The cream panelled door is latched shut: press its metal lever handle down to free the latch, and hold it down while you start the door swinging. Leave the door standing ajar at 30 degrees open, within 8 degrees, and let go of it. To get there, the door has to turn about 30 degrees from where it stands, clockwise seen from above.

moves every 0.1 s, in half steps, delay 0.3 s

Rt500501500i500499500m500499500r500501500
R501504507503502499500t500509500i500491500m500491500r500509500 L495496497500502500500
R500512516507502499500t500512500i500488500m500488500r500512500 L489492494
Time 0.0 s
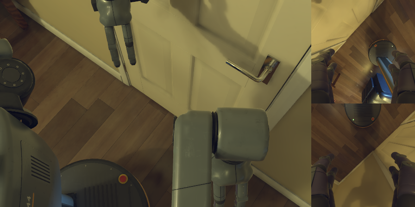C567 R524688287500600500488500599151t522413676i522587676m478587676r478413676e492639185 L463697386500600500512500401151t522588676i522412676m478412676r478588676e359638404

R502522533515504497500t500511500i500489500m500489500r500511500 L480484487499506497500
R504534550523508495500t500507499i500490499m500490499r500510499 L468476480500510496500
R505540562530510496500t500505500i500489500m500489500r500511500 L458468477501512494500
R505542566532512495500t500505500i500489500m500489500r500511500e505528491 L456466476500514496500
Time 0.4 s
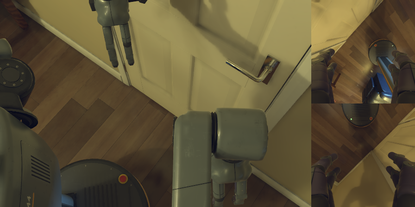C567 R524689289500600502489498599138t522421676i522579676m478579676r478421676e492640185 L462697386500600500511500401151t522588676i522412676m478412676r478588676e358638404

R507542566533512493500t500507500i500488500m500488500r500512500 L457466474500514496500
R507542566533512493500t500508500i500489500m500489500r500511500 L459464475500514496500
R508540564533512493500t500508500i500489500m500489500r500511500 L460464478499514497500
R507538561534512491500t500508500i500488500m500488500r500512500 L460464478497514496500
